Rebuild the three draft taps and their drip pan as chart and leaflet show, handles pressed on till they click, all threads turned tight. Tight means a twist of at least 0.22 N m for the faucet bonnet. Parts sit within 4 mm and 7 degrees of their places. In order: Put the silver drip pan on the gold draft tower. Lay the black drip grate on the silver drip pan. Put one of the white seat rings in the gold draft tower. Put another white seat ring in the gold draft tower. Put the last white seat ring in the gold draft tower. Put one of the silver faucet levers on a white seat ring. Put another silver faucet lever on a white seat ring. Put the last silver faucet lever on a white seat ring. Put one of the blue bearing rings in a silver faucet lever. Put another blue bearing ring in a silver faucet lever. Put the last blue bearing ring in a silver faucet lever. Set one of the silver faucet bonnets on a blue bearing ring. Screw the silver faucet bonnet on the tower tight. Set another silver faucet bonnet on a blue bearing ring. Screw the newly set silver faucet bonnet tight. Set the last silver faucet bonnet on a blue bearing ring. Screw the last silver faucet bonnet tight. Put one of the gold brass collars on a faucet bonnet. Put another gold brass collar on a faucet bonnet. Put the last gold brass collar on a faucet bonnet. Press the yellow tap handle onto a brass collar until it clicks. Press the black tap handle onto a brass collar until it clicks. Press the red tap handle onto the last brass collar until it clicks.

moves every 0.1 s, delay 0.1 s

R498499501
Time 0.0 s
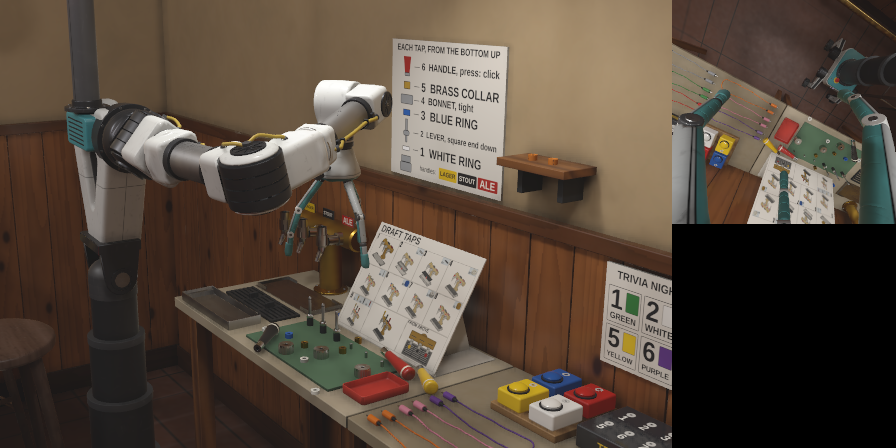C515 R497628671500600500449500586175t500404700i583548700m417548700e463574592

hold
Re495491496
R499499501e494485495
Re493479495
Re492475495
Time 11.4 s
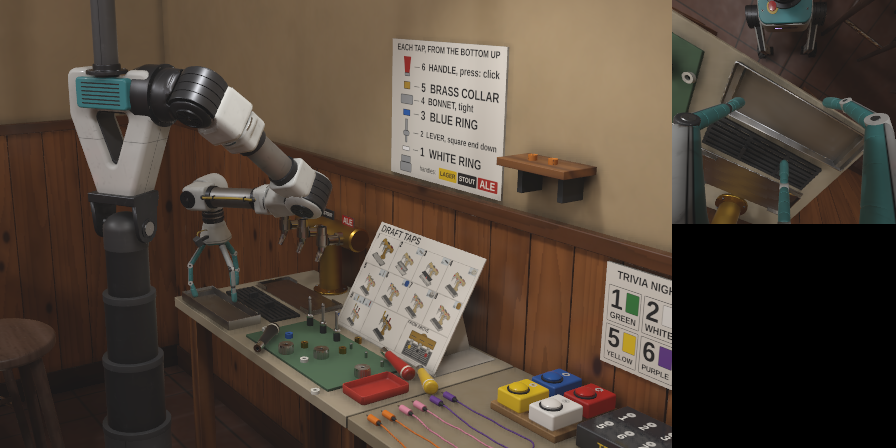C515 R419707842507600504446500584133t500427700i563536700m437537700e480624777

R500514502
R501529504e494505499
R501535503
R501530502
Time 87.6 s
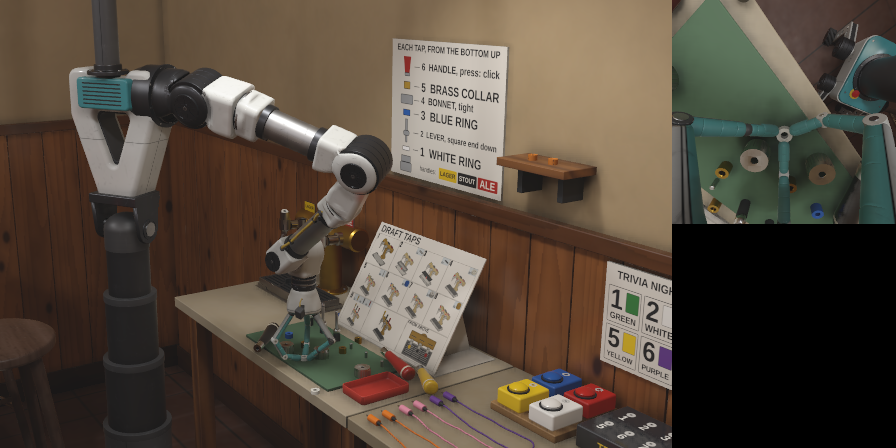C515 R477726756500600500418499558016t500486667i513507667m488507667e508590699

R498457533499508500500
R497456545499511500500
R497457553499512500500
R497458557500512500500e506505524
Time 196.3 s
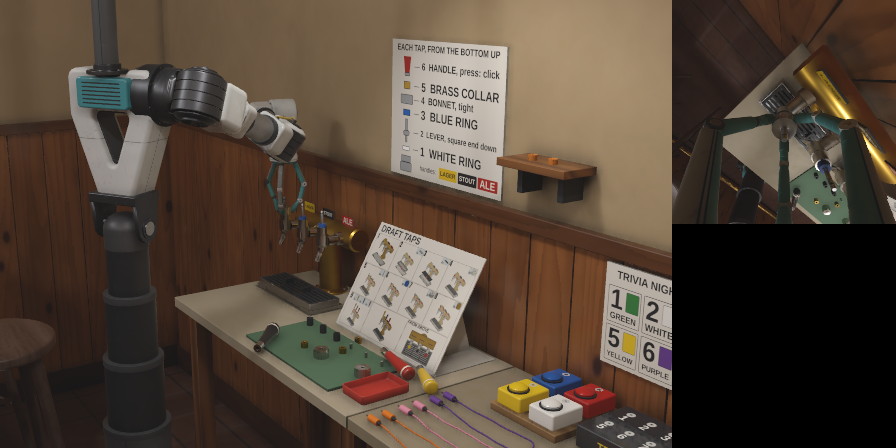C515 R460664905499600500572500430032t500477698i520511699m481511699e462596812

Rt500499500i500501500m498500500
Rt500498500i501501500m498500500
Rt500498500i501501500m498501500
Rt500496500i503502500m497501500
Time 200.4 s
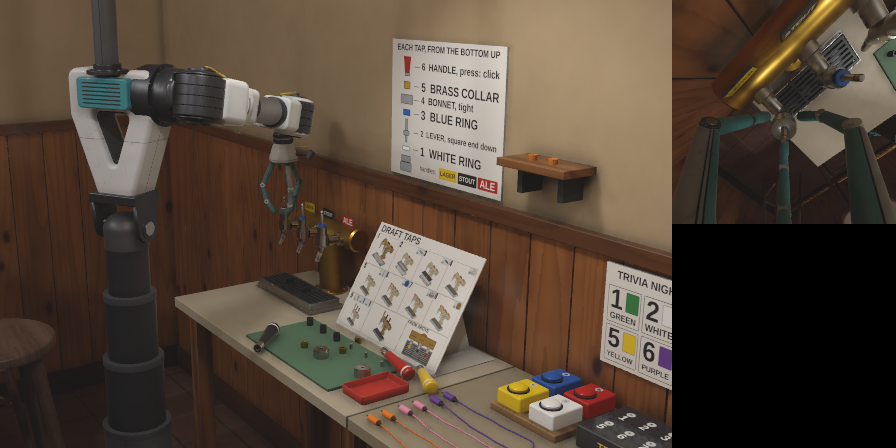C515 R460665905500600500443500418045t500471699i525515699m475514700e469582813

R499498499500455500500t500505500i496498500m505497500
R501498499500476500500t500505500i496497500m505497500
Rt500505500i496497500m505497500
Rt500502499i498498499m504498498
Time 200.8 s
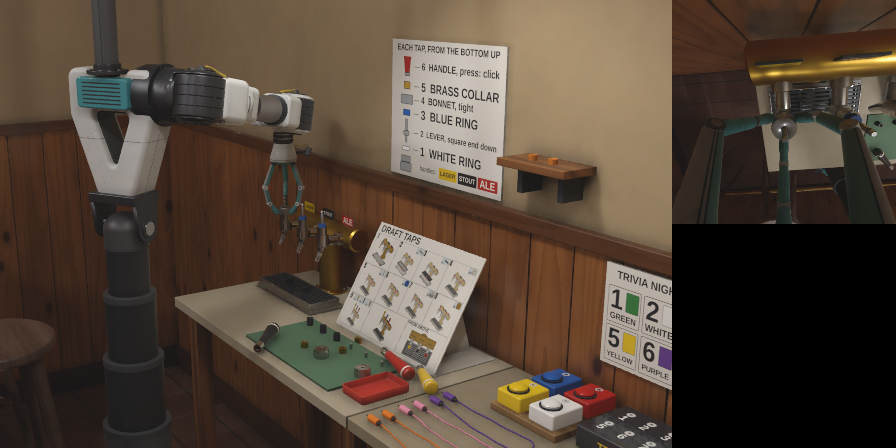C515 R460665905500600500498500400034t500477700i521512700m479511700e470580814

Rt500507498i492495497m512495496
Rt500512496i485491495m518491494
Rt500514495i483490494m520490493
hold
R499498499500512500500t500513496m520490493
R499498499500533500500i485490495
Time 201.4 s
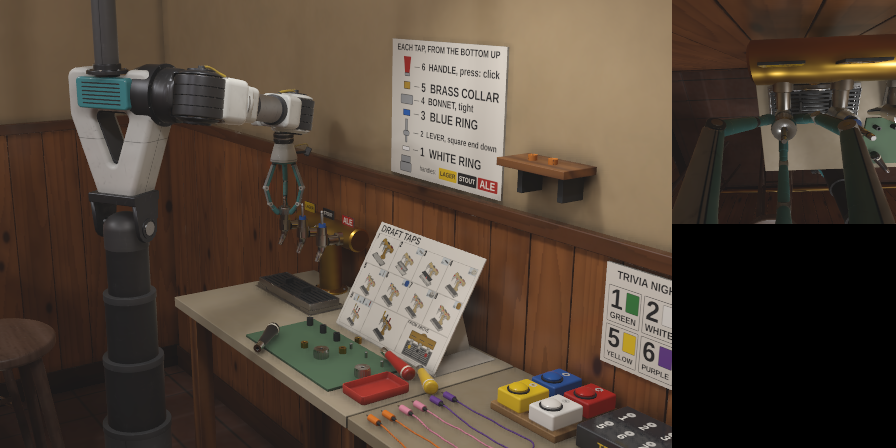C515 R460665905500600500500500400031t500478698i519512699m480511700e470580814

R499498499500552500500
R499498498500563500500e498503501
R499498498500567499500i483491494
R499498499500568499500t500508498i488495496m513492495
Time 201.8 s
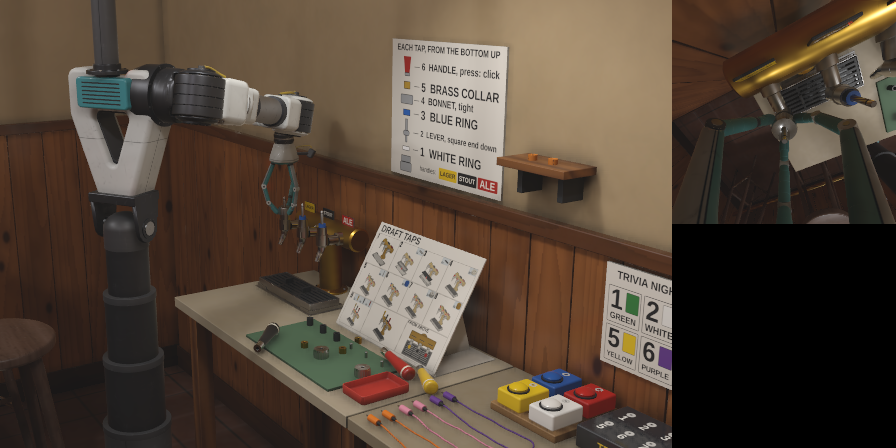C515 R460665905499600499452499412031t500478698i520511699m481512699e469581813

R499498499500568499500t500510498i487494496m515490495
R499498499500568500500t500511497i485493495m517489494
R499498499500567500500t500508498i488494496m513491495e496504501
R499498499500567500500
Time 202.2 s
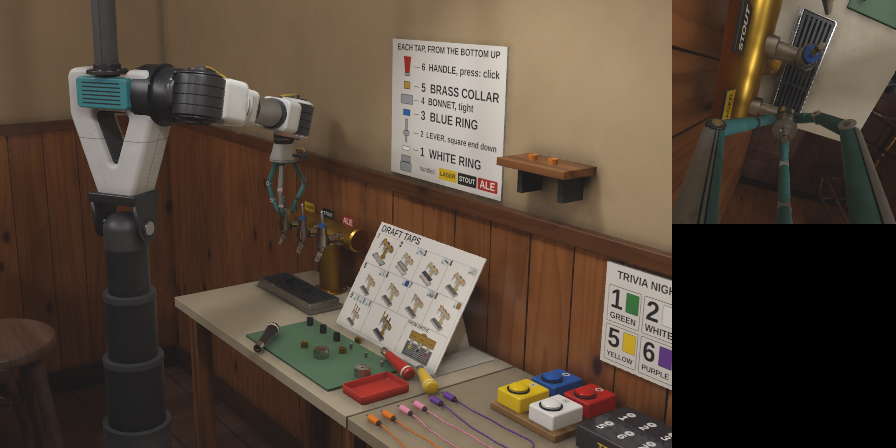C515 R460665905500600500403500474032t500479699i520512699m481512699e469583813

R499498499500568499500
R499498499500568499500i487494496e495505501
R499498499500568500500
R499498499500568500500
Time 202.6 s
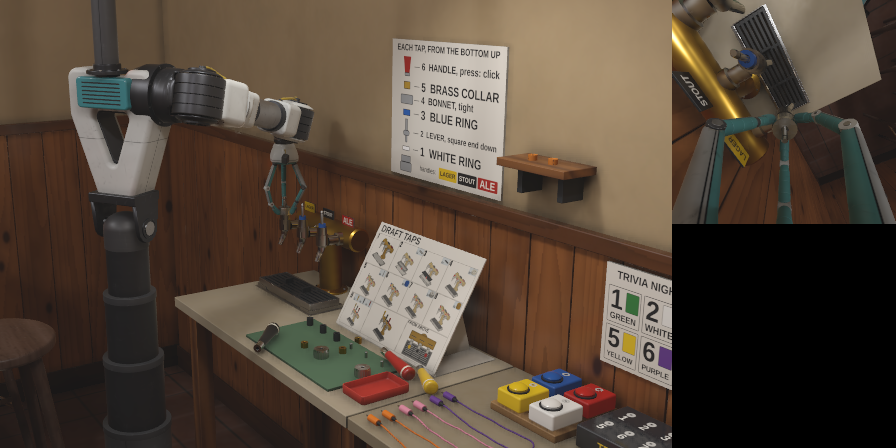C515 R460665905500600500414500551032t500478699i520512699m481512699e469585813

R499498499500568500500t500509497i484494495m514490495e495504502
R498498499500568500500t500511497i482493494m515489494
R498498499500567499500t500512497i480492494m517488494
R499498499500567499500
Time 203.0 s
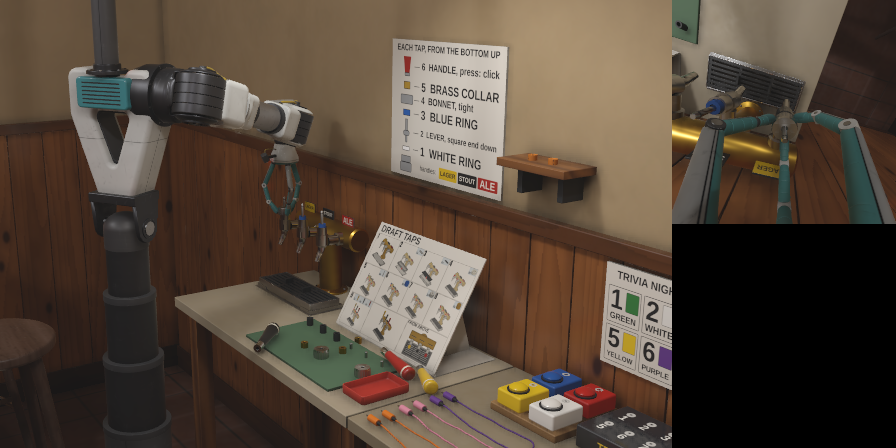C515 R460665905500600500477500597032t500478699i520511699m482511699e468587813

R499498499500568500500i481493494e494506502
R499498499500568500500t500512497i483494495m515490495
R499498499500568500500t500513496i481493494m517489494
R499498499500568499500e493505502
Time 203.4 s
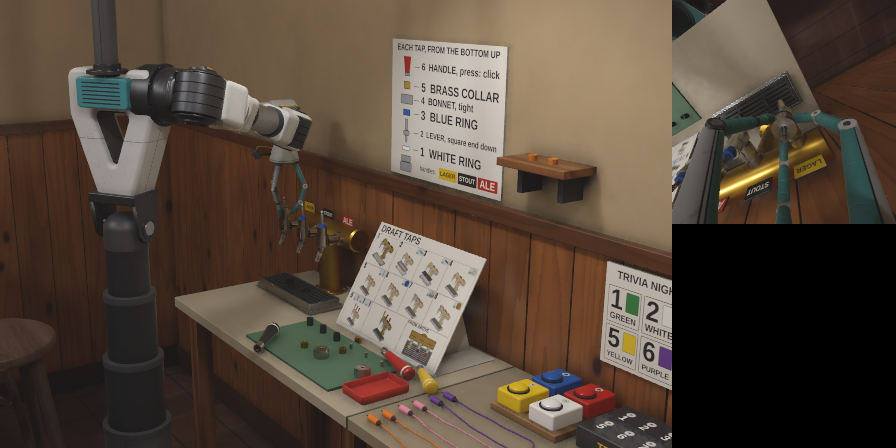C515 R460665905500600500554500584031t500478699i520511699m481510699e467590812

R499498499500568499500i481494494
R499498499500568499500
R499498499500567500500
R499498499500567500500e491506503
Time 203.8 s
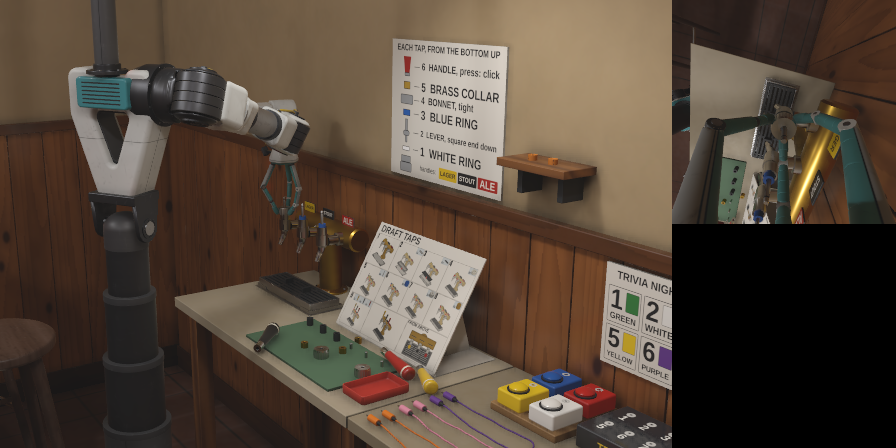C515 R460665905500600500598500519031t500478699i519511699m481510699e465592812

R499498499500568500500
R499498499500568499500i483493494
R499498499500556499500t500507498i492496497m510495497
R499498499500534499500t500499500i501500500m501500500
